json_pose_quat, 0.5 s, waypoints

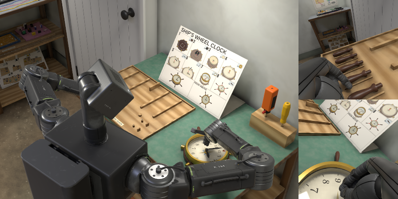R 551 -103 863, -6 20 -98, 95 31 0, 0, tips 14 41 103, 20 46 105, 5 37 102, -9 37 47, -18 35 43. L 534 433 830, 46 -10 -88, -21 -98 0, 13, tips 13 -22 104, 13 -57 106, 5 -36 63, -8 -34 56, -18 -33 50. Base. Camera -530 -652 2054, 61 48 -63, 61 -79 -1
{"right": {"position": [0.551, -0.103, 0.863], "rotation": [0.082, -0.586, -0.804, -0.062], "gripper": 0.000, "thumb": [0.014, 0.041, 0.103], "index": [0.020, 0.046, 0.105], "middle": [0.005, 0.037, 0.102], "ring": [-0.009, 0.037, 0.047], "little": [-0.018, 0.035, 0.043]}, "left": {"position": [0.534, 0.433, 0.830], "rotation": [0.027, 0.965, -0.102, 0.241], "gripper": 0.013, "thumb": [0.013, -0.022, 0.104], "index": [0.013, -0.057, 0.106], "middle": [0.005, -0.036, 0.063], "ring": [-0.008, -0.034, 0.056], "little": [-0.018, -0.033, 0.050]}, "base": [0.000, 0.000, 0.000]}

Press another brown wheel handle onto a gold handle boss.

{"right": {"position": [0.550, -0.102, 0.859], "rotation": [0.084, -0.585, -0.804, -0.061], "thumb": [0.014, 0.053, 0.098], "index": [0.018, 0.038, 0.102], "middle": [0.004, 0.035, 0.102], "little": [-0.017, 0.035, 0.043]}, "left": {"position": [0.535, 0.434, 0.819], "thumb": [0.013, -0.021, 0.105]}}
